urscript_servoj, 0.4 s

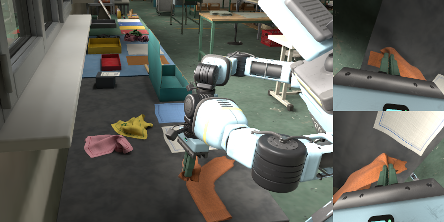R joints 115 37 -82 105 89 -97 102, 492 -159 148, 1 0 -100, -56 -83 0, 4. L joints 121 32 -90 97 -95 92 -89, 546 150 144, 12 7 -99, 43 -90 -1, 4. Torso joints 397. Base. Camera 553 1015 710, 6 -92 -40, -100 -7 2
servoj([2.0098, 0.6490, -1.4329, 1.8393, 1.5610, -1.6898, 1.7836]) # right
rq_move(246) # right
servoj([2.1059, 0.5544, -1.5769, 1.6917, -1.6626, 1.5973, -1.5609]) # left
rq_move(246) # left
set_torso([0.397])
set_base([0.000, 0.000, 0.0000])

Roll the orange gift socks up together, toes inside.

servoj([2.0045, 0.6288, -1.4370, 1.8089, 1.5510, -1.6855, 1.7728]) # right
rq_move(243) # right
servoj([2.1034, 0.5305, -1.5779, 1.6634, -1.6656, 1.5962, -1.5644]) # left
rq_move(255) # left
